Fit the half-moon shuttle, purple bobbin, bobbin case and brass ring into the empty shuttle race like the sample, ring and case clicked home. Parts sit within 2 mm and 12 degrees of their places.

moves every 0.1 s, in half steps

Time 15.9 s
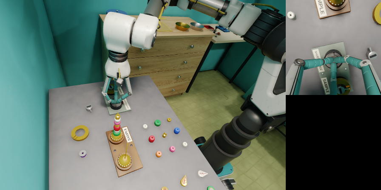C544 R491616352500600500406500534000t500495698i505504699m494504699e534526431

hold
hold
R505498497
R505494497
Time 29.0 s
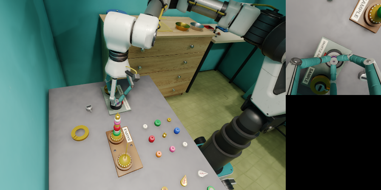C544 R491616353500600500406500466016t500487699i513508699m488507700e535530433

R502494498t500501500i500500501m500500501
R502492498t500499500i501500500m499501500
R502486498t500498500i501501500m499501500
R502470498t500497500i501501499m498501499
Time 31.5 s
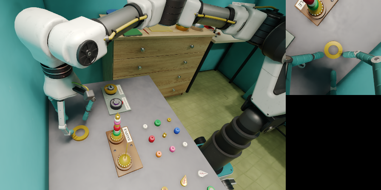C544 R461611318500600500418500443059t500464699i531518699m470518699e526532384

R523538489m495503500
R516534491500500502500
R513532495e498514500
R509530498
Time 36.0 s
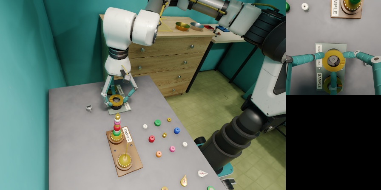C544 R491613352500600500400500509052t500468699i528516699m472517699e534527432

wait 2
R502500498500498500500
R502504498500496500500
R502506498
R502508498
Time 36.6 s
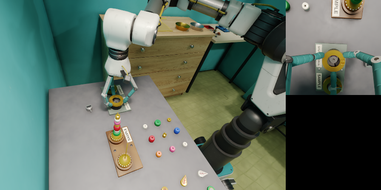C544 R491614352500600500400500507052t500468699i528516699m472517699e534527432

R502508498
R502510498
R502510498
R502508498
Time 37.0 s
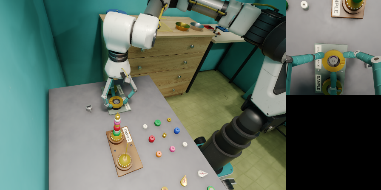C544 R491616352500600500400500507052t500468699i528516699m472517699e534528431

R502504498
R502502498
hold
hold
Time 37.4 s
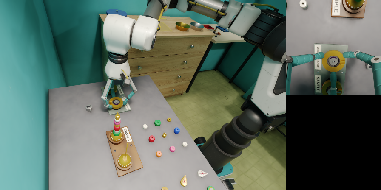C544 R491617352500600500400500507052t500468699i528517699m472517699e534529431

hold
R502496498t500507499i489494497m510494498
R502494498t500502499i496498499m504498499
R502490498t500499500i501500500m499500500
R500488498t500499500i501500500m499501500
Rt500498500i502501500m499501500
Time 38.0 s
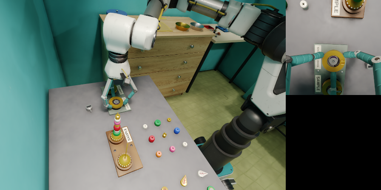C544 R491616352500600500400500507056t500467699i529518699m470518699e534529431

Rt500498500i502501500m498501500
R502496498t500498500m499501500
Rt500498500i502501500m499501500
Rt500498501m499500500
hold
Rt500504500i496497500m504497500
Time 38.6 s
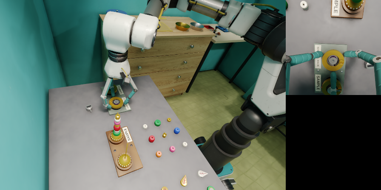C544 R491616352500600500400500507061t500463699i532519699m468519699e534528431

Rt500505500m504498500
Rt500505500m504498500
Rt500504500i496498500m504498500
Rt500499500i496498500
Rt500499500i500500501m499500500
Rt500508498i491495498m509495498
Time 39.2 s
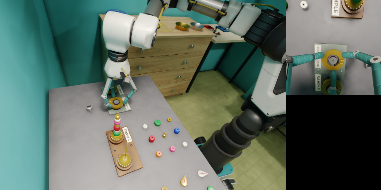C544 R491616352500600500400500507051t500467699i527516700m472516699e534528431

hold
R502502498m509495498
R502508498t500505499i492496498m508495498
R502514498t500507499i491495498m510494498
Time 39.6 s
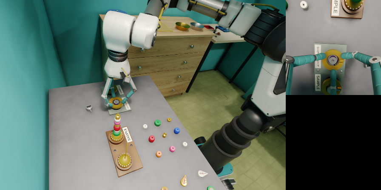C544 R490615352500600500400500507044t500472698i524514699m475514699e534528431

R502520498t500508499i489494498m511493498
R504528499t500509498i488493497m513493497
R504534501t500510498i487492496m515492496
R504536501t500512498i485492496m516491496
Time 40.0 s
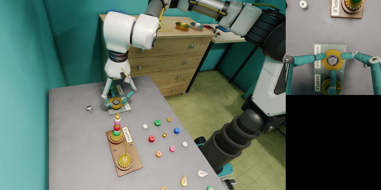C544 R490616352499600500400499507044t500472698i523514698m474514698e534529431

R504538499t500513498i484491496m518490496
R504534499t500514497i483490495m519490495e500512502
R504528501t500515497i482489495m521489495e501504504
R504518501t500516496i480488494m522488494
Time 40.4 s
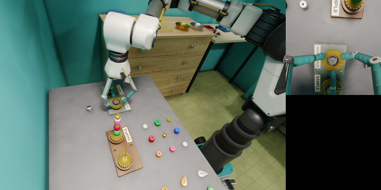C544 R490616352499600500400499507043t500473698i523514698m474514698e534529431

R504512501t500517496i479487493m524487493
R504506501500500500500t500518496i478486493m525486493
R504502501t500519495i476486492m526486492
R504500501t500520494i475485491m528485491
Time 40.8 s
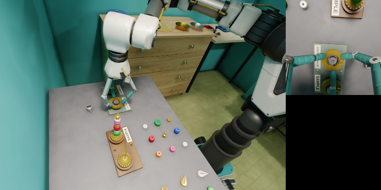C544 R490616352500600500400500506043t500473698i523514698m474514698e534528431

Rt500522494i474484490m529484490
Rt500523494i472483490m530483490
Rt500524493i471482489m532483489
Rt500525493i470482488m533482488
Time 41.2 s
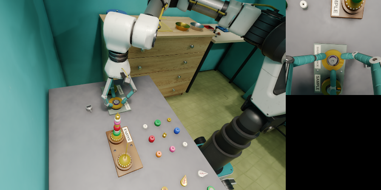C544 R490616352499600500400499506043t500473698i523514698m474514698e534528431

Rt500526492i468481487m534481487
hold
R502498500t500518495i477486492m525486492
R502496500t500502500i495496499m508496499
R502494500t500491502i508503501m495503501
R502488500t500489502i510505501m493505501
R504472499t500488501i511506501m491506501
R499454496500498500500t500496500i504503500m496503500
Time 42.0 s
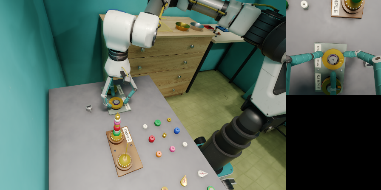C544 R490614352500600500400500507062t500462700i532518699m468519699e534527432

R477440491500488500500t500501500
R452436486500478500500t500502500i499499500m501499500
R436452484500472500500
R436470484500474500500e484494458
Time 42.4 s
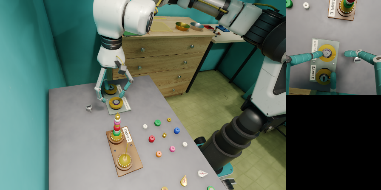C544 R485606351500600500400500499063t500462700i533519699m467519699e533524428

R453488488500482500500e489496467
R467494491500488502500
R467496491500488502500
R457500489502484502500
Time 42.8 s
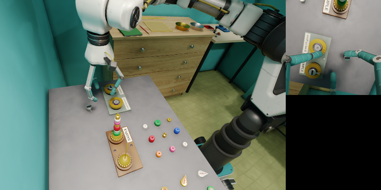C544 R477603349500600500401500488062t500463700i533518699m468519699e532523423

R440504483502480500500
R432510482500480500500
R446514486
R467518491
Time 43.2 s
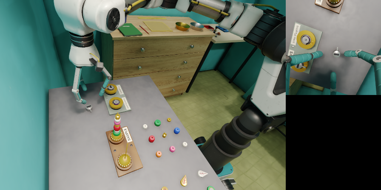C544 R466605346501600500403501476062t500463700i533518699m468518699e529526414

R486514497
hold
hold
hold
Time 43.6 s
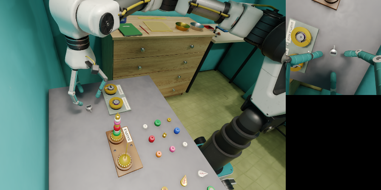C544 R464607346500600500403500476062t500463700i533518699m468518699e528527412

hold
R505504497t500506500i495498500m505497500
R505512495t500511500i490495500m510495500
R508524493t500512500i490494500m510494500
R508532493t500512497i486491496m515492496
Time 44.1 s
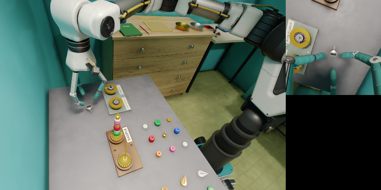C544 R464609345500600499403500476042t500473700i524514699m476514699e528528412

R507534495t500501500i499499500m501499500e497512493
R505534495502498500500t500505499i494497499m506497499e498516491
R505530497t500497501i503502502m496502502e498512491
R505530497
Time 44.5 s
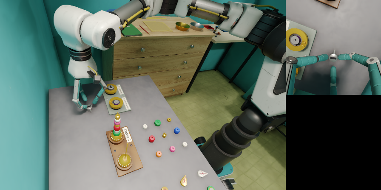C544 R464615345500600500403500475029t500479698i518510698m483510698e528531411

R502526498t500497501
R502522498
R502516498
R502512498
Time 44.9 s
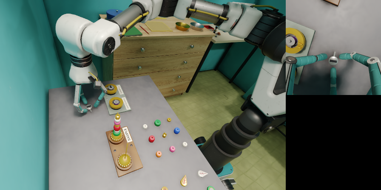C544 R465620345500600500403500475035t500476699i520512699m479512699e528532411

hold
hold
hold
hold
Rt500505500i496498500m504498500
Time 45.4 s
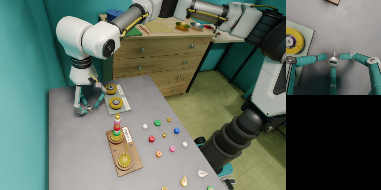C544 R465621345500600500403500475035t500476699i520512699m479512699e527533411

hold
Rt500505500m504498500
Rt500505500i496498500m504498500
Rm504498500
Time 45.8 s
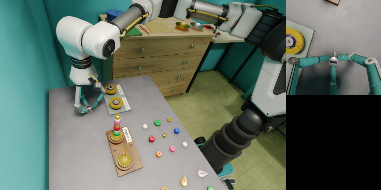C544 R465621345500600500403500475023t500483700i516509699m484510699e528533411

Rt500505500i496498500m504498500
Rt500502499i497498499m503498499
Rt500506498i492495497m508495497
Rt500510496i487492494m513491494
Ri487492495m513491495
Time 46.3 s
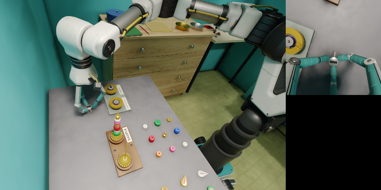C544 R465621345500600500403500475020t500484699i514508699m486509699e527533411

R502488498t500511496m513492495
R502468498t500510497
R506448499500514502500
R510438500500534502500
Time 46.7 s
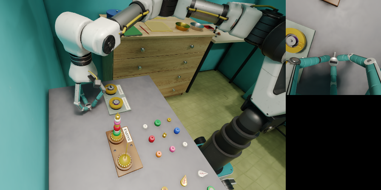C544 R464618345500600500403500475020t500484699i514508699m486509699e528531412

R520442504500558500500
R527452506500576500500e506470518
R535466507500586500500
R541472509500590500500
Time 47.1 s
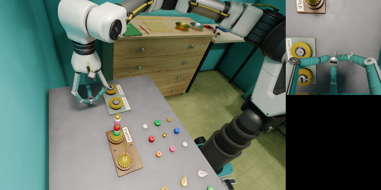C544 R467610346499600500400499509020t500484699i514508699m486509699e529526415

R547482510500590500500
R547486510500590498500e511488533
R543492509500578498500e509486524
R533494507500560498500e508492520
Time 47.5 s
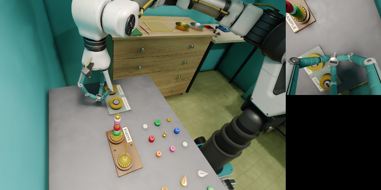C544 R475607347500600500418500558020t500484699i514508699m486509699e531524421

R527496506500552500500e506496518
R533500507500560500500e506500520
R539500508500574500500e509494524
R547502510500584500500
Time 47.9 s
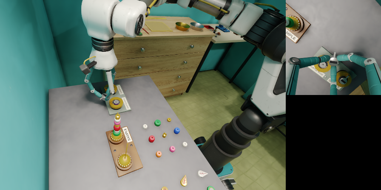C544 R481607349500600500448500586020t500484699i514508699m486509699e532522424

R549504510500586500500
R551514511500584500500
R543520509500568500500
R532524505500542498500
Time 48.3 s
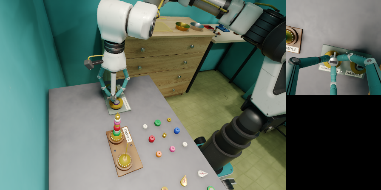C544 R488609351500600500494500600020t500484699i514508699m486509699e534522430

R520520502
R510512500
hold
hold
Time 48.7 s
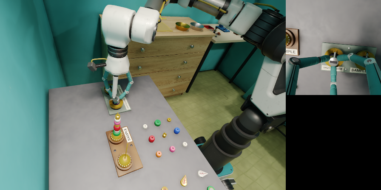C544 R491612352501600500502500600020t500484699i514508699m486509699e534523431

R502498498
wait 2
R502500500502504502500
R500504500502506502500
R500508500
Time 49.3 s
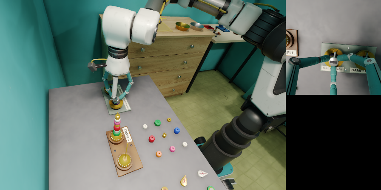C544 R491613352500600501504499600020t500484699i514508699m486509699e534524430

R500510500
R502510500
R504510499500500502500e500502500
hold
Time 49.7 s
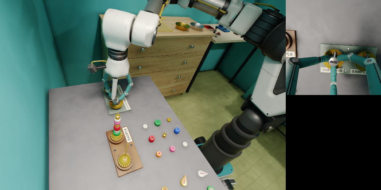C544 R490615352500600501505499600020t500484699i514508699m486509699e534524430

R502498498500500500500
hold
Ri487493495m512491495
hold
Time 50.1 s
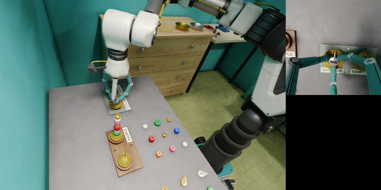C544 R490614352500600501505499600020t500484699i514509699m486508699e534524430

hold
R502496498
hold
R504498499
R504502499498500502500
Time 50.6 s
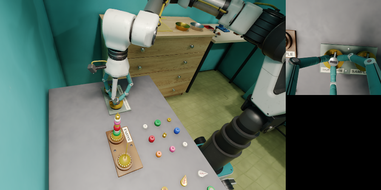C544 R490614352500600501505499600020t500484699i514509699m486508699e534524430

hold
hold
Ri488491495m513493495
R502498498
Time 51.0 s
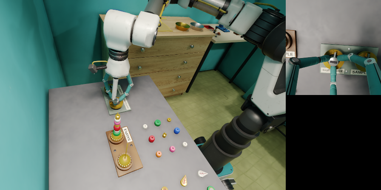C544 R490615352500600500505500600020t500484699i514508699m486508699e535524431

hold
hold
Rt500506498i491495497m508495497
R502496498t500501500i498499500m502499500
R502494498t500499500i501500500m499500500
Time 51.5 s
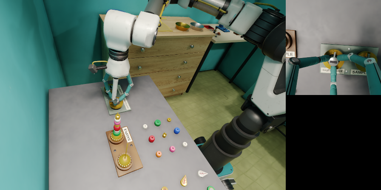C544 R491615352500600500505500600020t500484699i515508699m486509699e535524431

Rt500499500i501501500m499501500
R504494501t500498500i502501500m498501500
hold
hold
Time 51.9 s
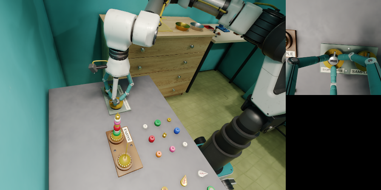C544 R491614352499600500505500600026t500481699i517510699m484510699e535524431

R502498498t500499500
Rt500498500m499500500
Ri501501500
Rt500504500i496498500m504497500
Rm504498500
Rt500504500i496498500m504498500
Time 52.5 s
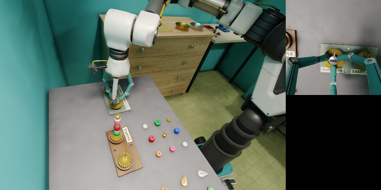C544 R491614352500600500505500600023t500482699i516509700m485509699e535524431

Rt500504500i495498500m504498500
Rt500505500i499500500m500499500
Rt500505498i493496497m507496497
Rt500505498i490494496m510494496
Rt500506498i490493497m511494497
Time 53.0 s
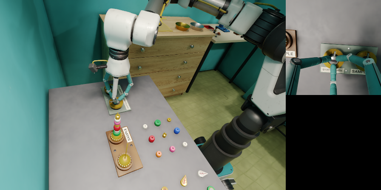C544 R491614352499600500505500600014t500487699i512507699m488507699e535524431

R502502498m509495498
R502508498t500506498i490495497m510495497
R502514498t500507498i488494496m512494496
R502520498t500508497i487493495m513493495
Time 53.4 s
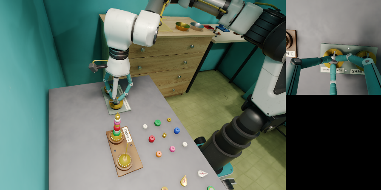C544 R491614352499600500505501600012t500489698i511506699m489506699e535524431

R502528498t500509497i486492494m514492494
R502532498t500510497i484491494m516491494
R502536500t500511497i483490494m517490494
R502538500t500512496i482490493m519490493
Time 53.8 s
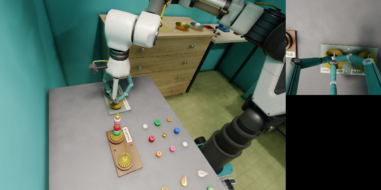C544 R490615352498600499505501600012t500489698i511506698m488506698e535525431

R502534500t500513495i480489492m520489492
R502526500t500514495i479488492m522488492
R504516501t500515495i478487491m523487491
R504510501i476486490m524486490
